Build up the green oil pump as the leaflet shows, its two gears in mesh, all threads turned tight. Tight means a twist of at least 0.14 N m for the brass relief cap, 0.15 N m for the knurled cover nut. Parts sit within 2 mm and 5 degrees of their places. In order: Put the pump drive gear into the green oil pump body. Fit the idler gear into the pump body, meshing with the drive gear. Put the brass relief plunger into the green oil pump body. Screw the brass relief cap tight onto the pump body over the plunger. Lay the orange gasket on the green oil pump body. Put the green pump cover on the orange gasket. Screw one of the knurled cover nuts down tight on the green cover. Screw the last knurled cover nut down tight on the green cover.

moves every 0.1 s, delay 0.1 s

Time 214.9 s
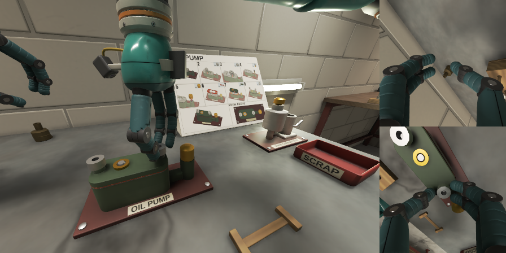C523 R484525294500600500506500600023t500480646i512519646m488520646e559471296 L416507312489583555471550419023t500521645i512480647m488481646e363450235

R501500500500444501500
R500500500500444501500
R500500501500445501500
R501500501500448501500
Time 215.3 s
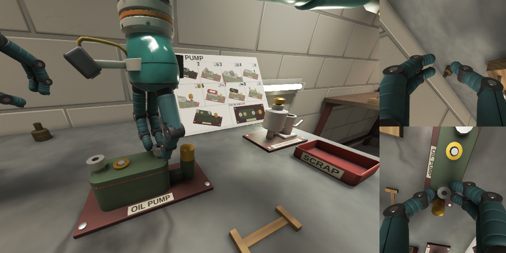C523 R484525294500600500430500571023t500480646i512519646m488520646e560471296 L416507312489583555471550419023t500521645i512480647m488481646e363450235

R501500500500468501500
R500500500500489501500
R500500500500498500500
hold
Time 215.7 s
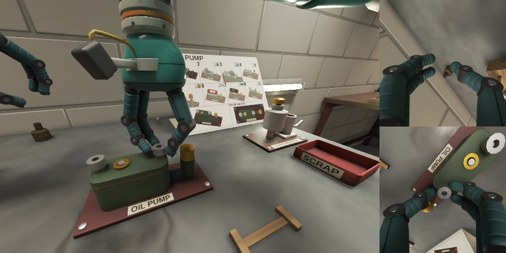C523 R484525294500600500408500539023t500480646i512519646m488520646e560470296 L416507312489583555471550419023t500521645i512480647m488481646e363450235

Rt500505500i500496500m500496500
Rm500495500
R500500500500501500500t500505500i500496500
Rt500505500i500495500m500495500
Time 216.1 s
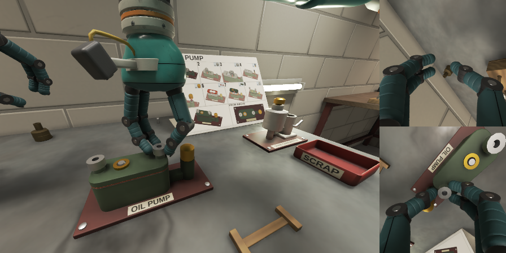C523 R485525294500600500408500539016t500484646i512516646m488516647e560470296 L416507312489583555471550419023t500521645i512480647m488481646e363450235

R500500500500503500500t500503500m500499500
R500500500500508500500t500505498i500497499m500496499
R500500500500516500500t500514493i500490496m500489496
R499500500500532499500t500521489i500485493m500484493
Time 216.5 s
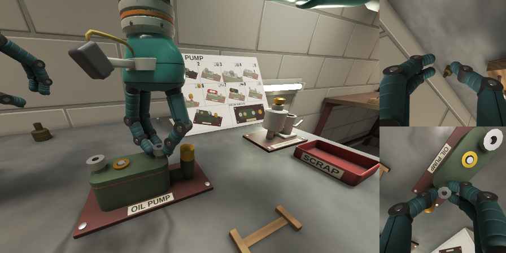C523 R485525294500600500412500547012t500486646i512515647m488515647e560470296 L416507312489583555471550419023t500521645i512480647m488481646e363450235

R499500500500548499500t500516492i500488495m500488495
R499500500500554499500t500517492i500487495m500487495
R499500500500555499500t500519491i500486494m500486494
R499500501499556498500t500522489i500484493m500484493
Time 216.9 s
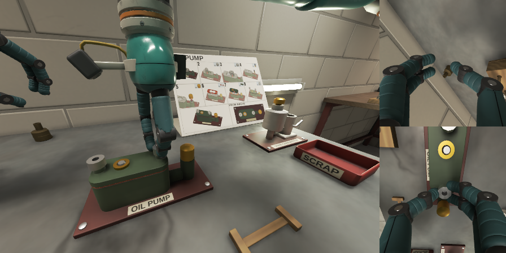C523 R484526294500600500464500593010t500487645i512514646m488513646e560471296 L416507312489583555471550419023t500521645i512480647m488481646e363450235

R499500501499556498500t500523488i500482493m500482493
R499500501500556498500i500483493
R500500501500557499500
R500500501500556499500
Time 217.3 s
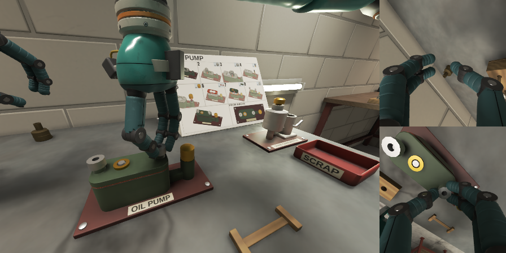C523 R484526294500600500545500589009t500487645i512513646m488513646e559472296 L416507312489583555471550419023t500521645i512480647m488481646e363450235

R500500501500556498500
R500500502500556498500
R501500502500556498500
R501500501499557499500
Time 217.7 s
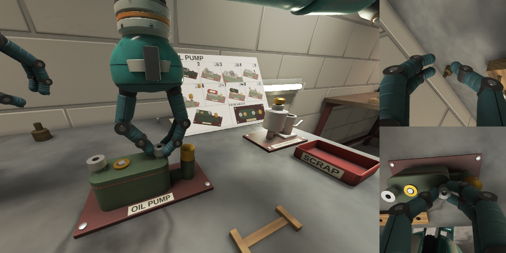C523 R483526294500600500597500525009t500487645i512513646m488513646e559472296 L416507312489583555471550419023t500521645i512480647m488481646e363450235

R502500501499556499500
R502500501500556498500
R502500501500556498500
R502500501500556498500
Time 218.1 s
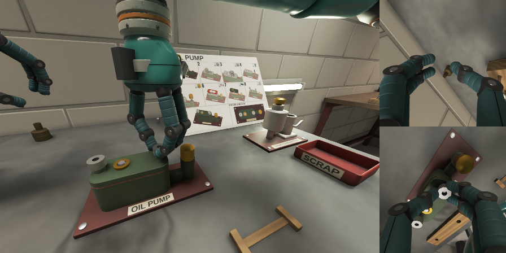C523 R483526295500600500583500444009t500487645i512513646m488513647e559473296 L416507312489583555471550419023t500521645i512480647m488481646e363450235

R502500500499556498500
R502500500499556498500
R502500500500552499500
R502500499500533499500
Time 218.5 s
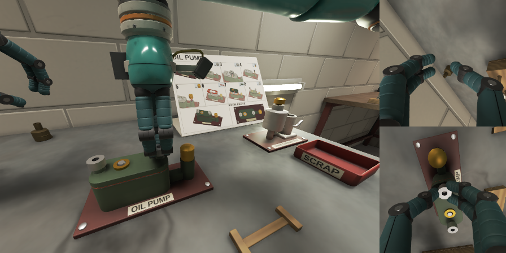C523 R484526295500600500514500401009t500487645i512513646m488513647e559475296 L416507312489583555471550419023t500521645i512480647m488481646e363450235

hold
Rm500481491
hold
R501500499500502500500
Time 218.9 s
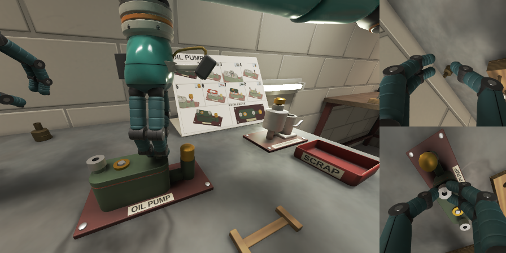C523 R484526295500600500495500400009t500487645i512513646m488513647e559475296 L416507312489583555471550419023t500521645i512480647m488481646e363450235

R501500499500508500500
R501500499500515499500
R501500499500523499500
R501500499500526499500
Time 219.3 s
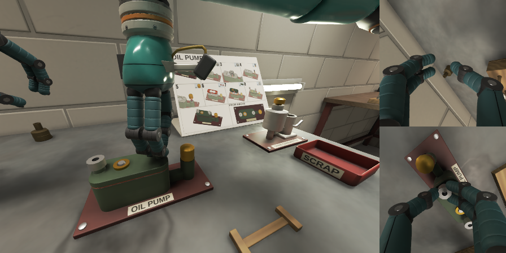C523 R484526295500600500478500402009t500487645i512512646m488514647e559475296 L416507312489583555471550419023t500521645i512480647m488481646e363450235

R501500499499517500500
R500500499499507500500
hold
hold
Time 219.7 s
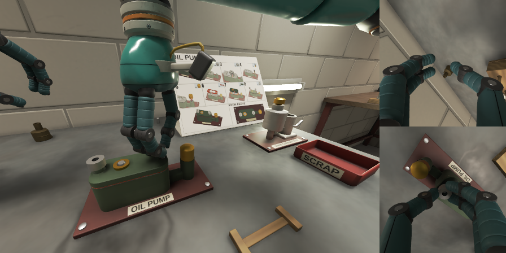C523 R484526295500600500459500409009t500487645i512512646m488514647e560476295 L416507312489583555471550419023t500521645i512480647m488481646e363450235

R500500499500508500500
R500500499500517499500e500505499
R500500499500524499500i500485494m500479490
R500500499500526499500
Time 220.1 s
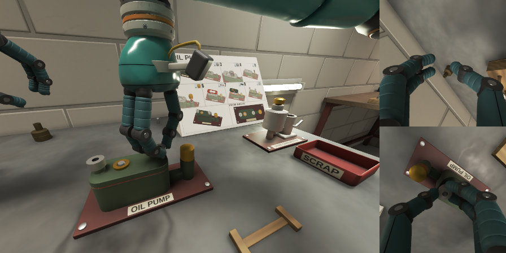C523 R484526295500600500445500417009t500487645i512511646m488516647e559477295 L416507312489583555471550419023t500521645i512480647m488481646e363450235

R499500500500518500500i500489495m500477489
hold
hold
Rt500517492i500494497m500481492
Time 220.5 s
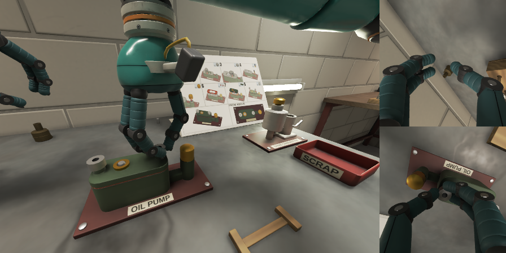C523 R485526294500600500429500430010t500486645i512509645m488517647e560478295 L416508312489583555471550419023t500521645i512480647m488481646e363450235

Rt500506498i500498499m500493498
Rt500499500i500501500m500501500
Rt500498500i500502500m500502500
Rt500497500i500503500m500503500
Rt500496500i500504500m500503500
R498499502t500492500i500512501m500506500
Ri500515501m500503499
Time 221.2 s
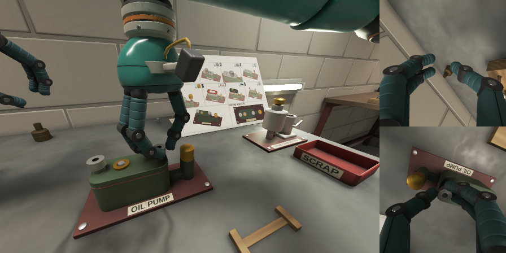C523 R485526294500600499429500430016t500482645i512511645m488521647e560478295 L416508312489583555471550419023t500521645i512480647m488481646e363450235

Ri500515501
Ri500506501m500499500
Ri500500501
Ri500497500
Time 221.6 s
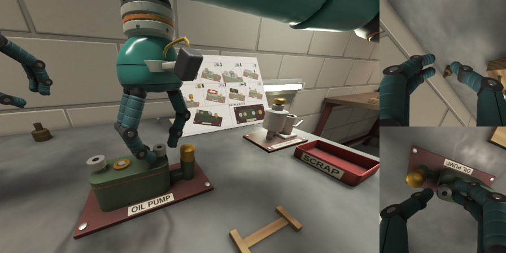C523 R484526295500600500429500430030t500477645i512525646m488523647e559478295 L416508312489583555471550419023t500521645i512480647m488481646e363450235

R500499500
R501492500501500500500
R505484502503499501500
R517474506508498503500
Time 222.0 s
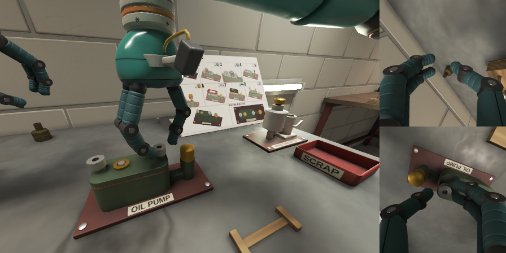C523 R485523295500600501429500430029t500477645i512523646m488522647e559477295 L416508312489583555471550419023t500521645i512480647m488481646e363450235

R530467511513497504500
R543467516519495506500
R552472520524494507500
R553484520525495507500
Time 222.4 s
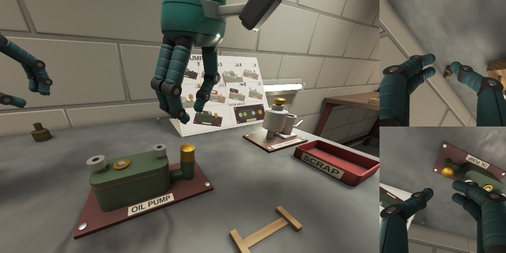C523 R499510301491597524433511427029t500477645i512523646m488522647e575469294 L416508312489583555471550419023t500521645i512480647m488481646e363450235

R549494519523495506500
R536502514517496504500
R523506509511498502500
R510505504506499501500
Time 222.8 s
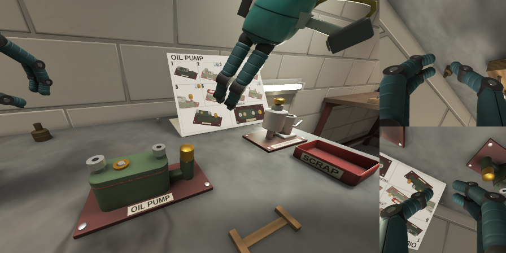C523 R517507309480584550436528428029t500476645i512523646m488522647e602469283 L416508312489583555471550419023t500521645i512480647m488481646e363450235

hold
hold
hold
hold
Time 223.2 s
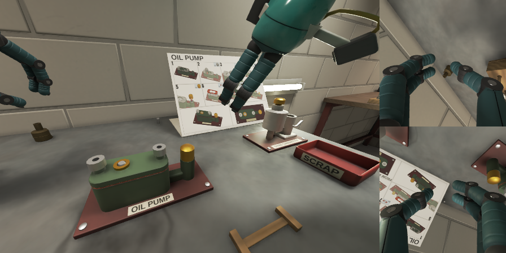C523 R519508310479582553437530428029t500476645i512523646m488522647e606470280 L416508312489583555471550419023t500521645i512480647m488481646e363450235

hold
hold
hold
hold
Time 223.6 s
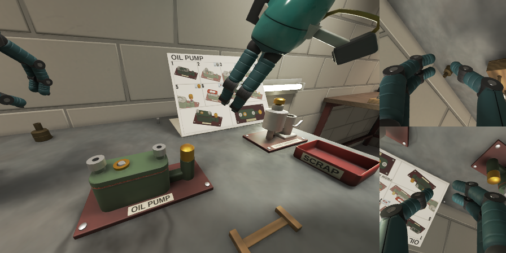C523 R519508310479582553437530429029t500476645i512523646m488522647e606470280 L416508312489583555471550419023t500521645i512480647m488481646e363450235

hold
hold
hold
hold
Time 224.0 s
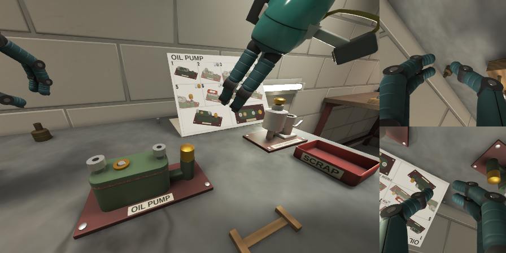C523 R519508310479582553437530429029t500476645i512523646m488522647e606470280 L416508312489583555471550419023t500521645i512480647m488481646e363450235

done
